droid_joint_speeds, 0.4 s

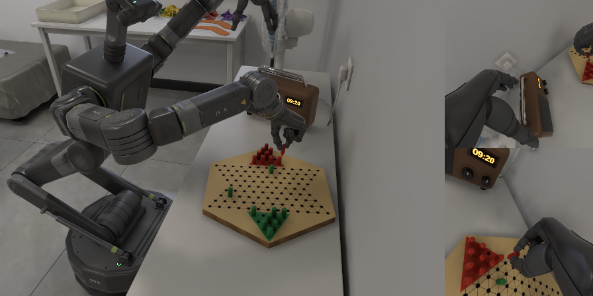R joints 123 32 -93 77 100 -62 3, 667 -101 93, 0 0 -100, 74 67 0, 0, tips 15 36 124, 16 57 126, 7 44 65, -9 41 58, -21 40 53. L joints 154 33 -85 87 98 -100 55, 512 138 330, 0 0 -100, -100 0 0, 96, tips 15 12 123, 21 -106 124, 4 -106 125, -13 -107 122, -28 -104 102. Torso joints 105. Base. Camera 734 -895 625, -24 78 -57, 96 29 0

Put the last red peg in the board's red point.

[-0.06, 0.01, -0.07, 0.27, -0.17, 0.14, 0.28, 1.00, 0.000, 0.000, 0.000, 0.000, 0.000, 0.000, 0.000, 0.001, -0.004, -0.001, 0.002, -0.003, 0.000, 0.001, -0.003, -0.01, 0.00, 0.00, 0.00, 0.00, 0.00, 0.00, 0.00, 0.000, 0.000, 0.000, 0.000, 0.000, 0.000, 0.000, 0.000, 0.000, 0.000, 0.000, 0.000, 0.000, 0.000, 0.000, 0.001, 0.000, 0.000, 0.000]
